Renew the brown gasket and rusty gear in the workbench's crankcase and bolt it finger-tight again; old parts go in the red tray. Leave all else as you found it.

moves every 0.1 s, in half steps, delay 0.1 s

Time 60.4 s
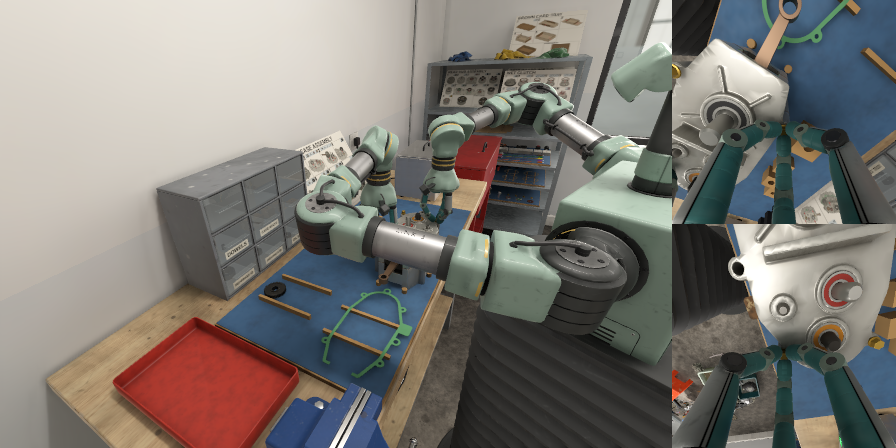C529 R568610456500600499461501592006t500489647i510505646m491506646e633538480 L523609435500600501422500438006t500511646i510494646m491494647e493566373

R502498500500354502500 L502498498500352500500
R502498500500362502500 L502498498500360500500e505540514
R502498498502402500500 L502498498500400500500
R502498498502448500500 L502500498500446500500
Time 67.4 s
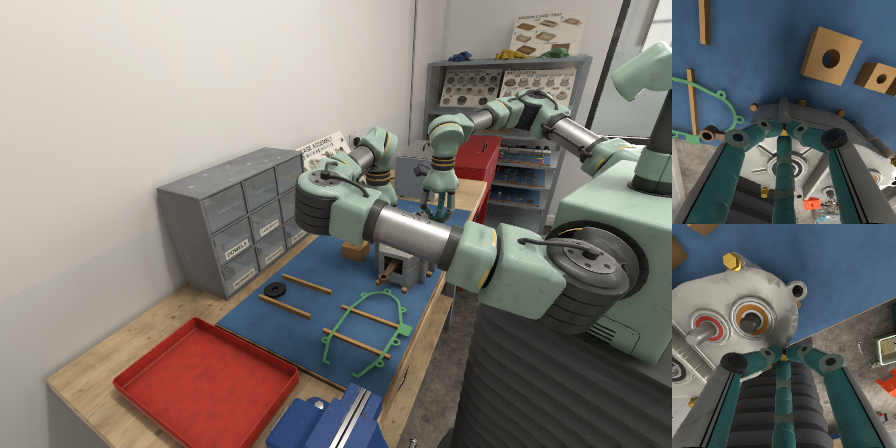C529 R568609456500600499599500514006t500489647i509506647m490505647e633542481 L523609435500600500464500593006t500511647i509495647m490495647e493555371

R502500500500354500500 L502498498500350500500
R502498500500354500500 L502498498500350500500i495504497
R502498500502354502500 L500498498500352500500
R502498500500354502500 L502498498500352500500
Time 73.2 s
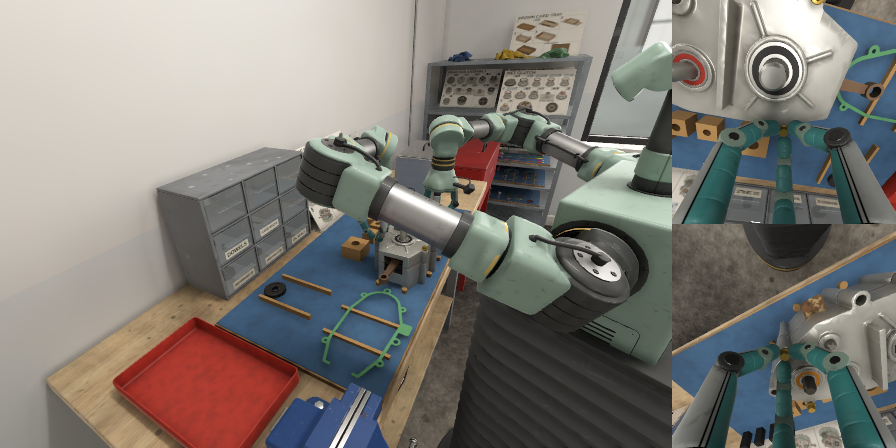C529 R568610456500600499400500494012t500487647i512507647m487507647e632556485 L523609435500600500521500402011t500513647i512493647m488493647e497542370

Rt500501500i499500500m504498500 Lt500495500i500500499m505503500
Rt500500499i500500499m504497500 Lt500498499i496502498m504502498
Rt500504498i496497498m502499499 Lt500496497i492504496m507504495
Rt500508497i492495496m505497497 Lt500497497i493504497m505503496
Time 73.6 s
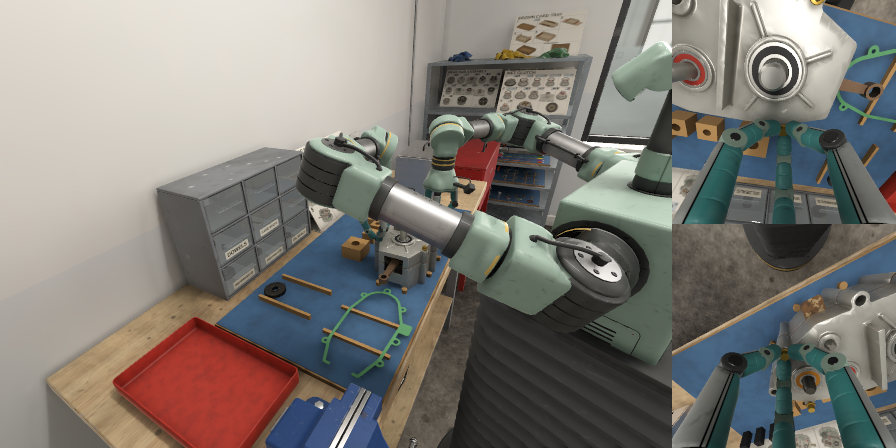C529 R568609456500600499400500494009t500487647i512507647m491505647e632556485 L522609435500600500521500402008t500511647i511494647m490494648e497542370

Rm504498497 Li494503497
R502498498500492500500i493495497 L502498498500492500500
R502498498500452500500t500506497i495495497m503499498 L502496498500452500500i495502498
R500498498500406500500 L502496498500404500500e496518506
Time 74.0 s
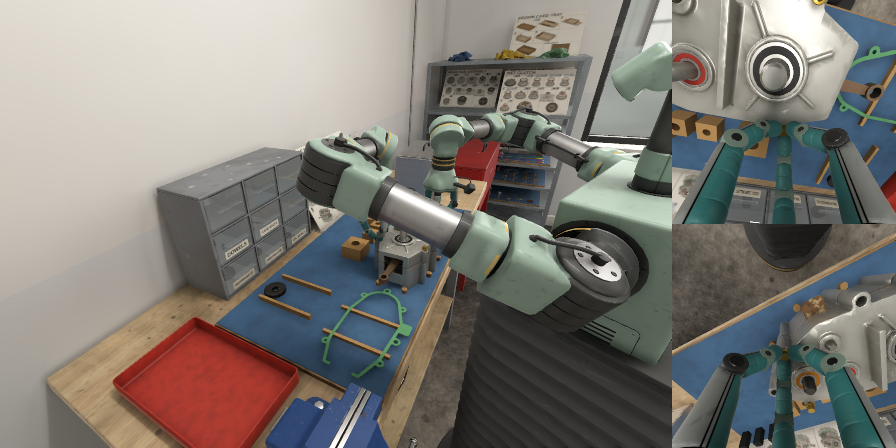C529 R568610456500600499401500488007t500489647i510507647m491505646e632555485 L523609435500600500527500404007t500511646i510494647m490495647e497542370

R500498498502370500500 L502496498500368500500
R500498498502358502500t500505498m504498498 L502498498500354500500i495503497
R502498498500354502500t500506498 L502496498500352500500i494503497m506503497
R502498498500354500500i494494497m505497498 L502496498500350500500t500496498
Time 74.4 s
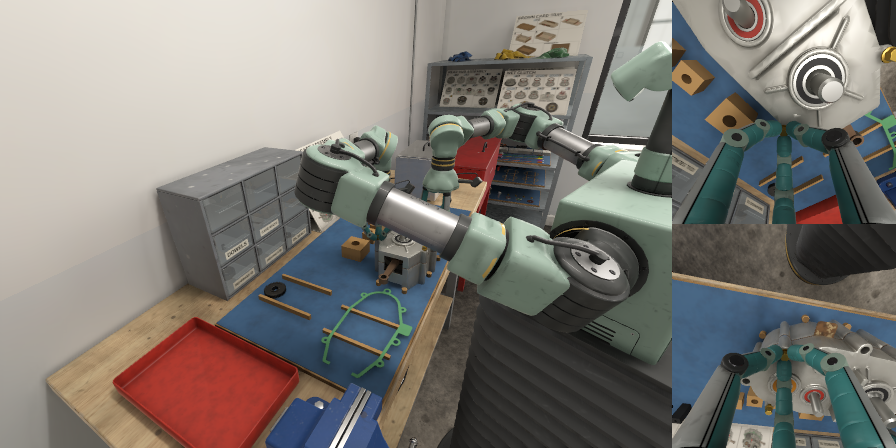C529 R568610456500600500439500421007t500489647i511507647m491506646e633551484 L523609435500600500588500453007t500511646i510495647m490495647e496545370

R502498498500354500500t500507497 L502496500500350500500
R502498498500354500500t500506497m505497497 L502496498500350500500
R504498498500354502500 L502496498500350500500
R500498500500354502500 L502496498500350500500
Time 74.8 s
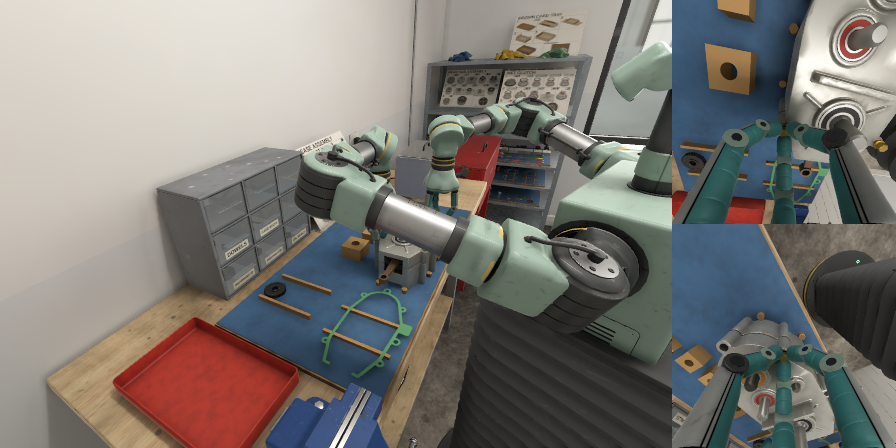C529 R568610456501600499509499400007t500490647i509506647m488505647e633548483 L523609435500600500596500528007t500511646i510494647m490494647e495547370

R498498498500354502500 L502498500500350500500
R500498498500354500500i495497497m508497496 L502498498500350500500
R502498496500354502500 L502496498500350502500
R502498498500354502500 L502496498500352500500
